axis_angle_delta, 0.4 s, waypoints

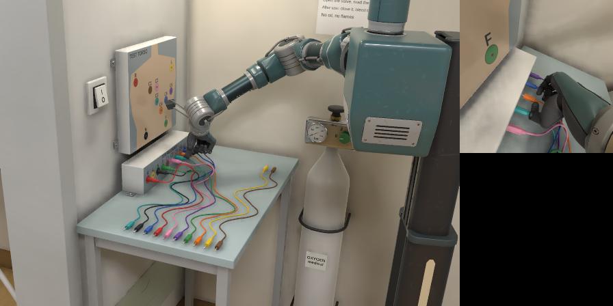R 528 -476 33, 29 -2 -96, -26 -97 -6, 8, tips 17 32 106, 18 65 108, 6 44 73, -10 40 63, -21 39 58. Base. Camera 222 1074 656, 11 -93 -36, -99 -13 4

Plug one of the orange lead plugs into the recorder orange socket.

position: -0.3 0.2 -0.3; rotation: 0.44 -0.38 -0.82 14.2; gripper: 0.7; thumb: 0.0 0.0 0.0; index: 0.0 -0.1 0.1; middle: 0.0 0.0 0.0; ring: 0.0 0.0 0.3; little: 0.0 0.0 0.1
base: 0.0 0.0 0.0
